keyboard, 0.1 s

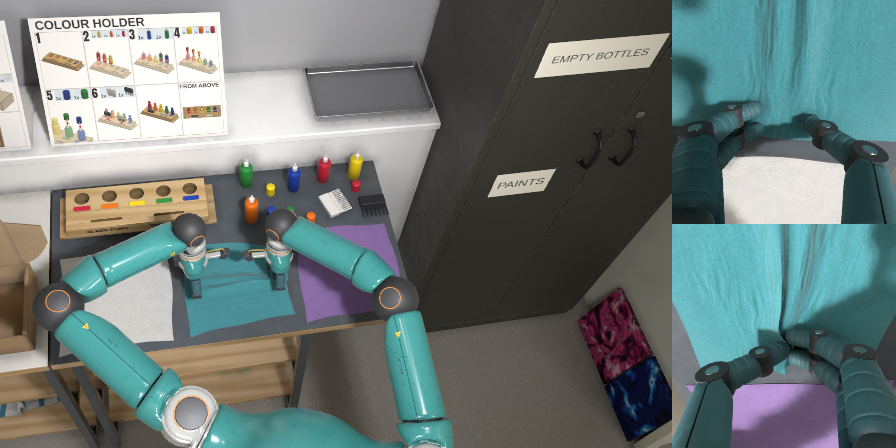R 20 1511 842, -1 100 0, -21 0 98, 0, tips 0 -3 136, 12 10 140, -12 11 141. L -171 1509 814, 0 100 0, 20 0 -98, 37, tips 0 26 145, 12 -28 147, -12 -28 146. Base. Camera 1526, 9 83 55, 99 -11 0

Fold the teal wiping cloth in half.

R> thumb 0 -4 3 index 0 4 2 middle 0 3 2 L> x21 thumb 0 -9 -4 index 0 6 -3 middle 0 6 -3
